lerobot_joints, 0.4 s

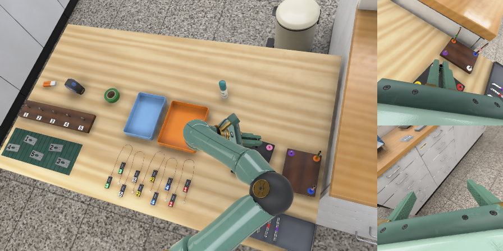R joints 15 67 47 142 -134 100 1, 471 -372 234, 85 14 -50, 13 -99 -6, 110. L joints 132 6 104 118 -19 -133 93, 477 505 118, 78 -22 -59, -26 -97 1, 7. Torso joints 158. Camera 331 192 1042, -3 44 -90, 91 -35 -21
{"right_j1.pos": 14.7, "right_j2.pos": 66.7, "right_j3.pos": 46.9, "right_j4.pos": 142.2, "right_j5.pos": -134.3, "right_j6.pos": 99.8, "right_j7.pos": 1.4, "right_grip.pos": 100, "left_j1.pos": 132.2, "left_j2.pos": 6.0, "left_j3.pos": 103.6, "left_j4.pos": 118.2, "left_j5.pos": -18.8, "left_j6.pos": -132.8, "left_j7.pos": 92.7, "left_grip.pos": 6, "t1.pos": 158.4}

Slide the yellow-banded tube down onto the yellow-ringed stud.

{"right_j1.pos": 14.7, "right_j2.pos": 66.6, "right_j3.pos": 47.0, "right_j4.pos": 142.3, "right_j5.pos": -134.4, "right_j6.pos": 99.9, "right_j7.pos": 1.4, "right_grip.pos": 100, "left_j1.pos": 128.2, "left_j2.pos": 11.4, "left_j3.pos": 103.6, "left_j4.pos": 115.7, "left_j5.pos": -14.7, "left_j6.pos": -128.2, "left_j7.pos": 93.8, "left_grip.pos": 0, "t1.pos": 158.5}
